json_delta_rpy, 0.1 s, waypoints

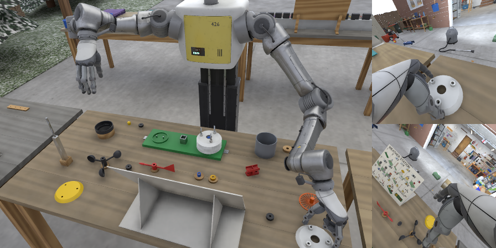R 566 -299 414, 0 0 -100, 97 26 0, 104, tips 9 -10 133, 25 112 135, 6 113 135, -11 113 131. L 705 522 25, 25 -20 -95, -57 -82 2, 62, tips 10 2 134, 16 -105 135, 7 -47 80, -11 -44 71. Base. Camera 1284 326 847, -75 -30 -59, -32 94 -7

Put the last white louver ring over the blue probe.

{"right": {"position": {"x": 0.0, "y": -0.7, "z": -0.2}, "thumb": {"thumb_x": 0.0, "thumb_y": 0.1, "thumb_z": 0.0}, "index": {"index_x": 0.0, "index_y": -0.2, "index_z": 0.1}, "middle": {"middle_x": 0.1, "middle_y": -0.1, "middle_z": 0.0}, "ring": {"ring_x": 0.0, "ring_y": -0.2, "ring_z": 0.1}}, "left": {"position": {"x": -0.6, "y": 0.7, "z": -0.2}, "rotation": {"roll": 0.1, "pitch": 0.0, "yaw": -0.2}, "grip": 0.54, "thumb": {"thumb_x": 0.5, "thumb_y": -4.5, "thumb_z": 0.0}, "index": {"index_x": 0.0, "index_y": 5.5, "index_z": 0.0}, "middle": {"middle_x": 0.0, "middle_y": -0.1, "middle_z": -0.3}, "ring": {"ring_x": 0.0, "ring_y": 0.0, "ring_z": 0.1}}}
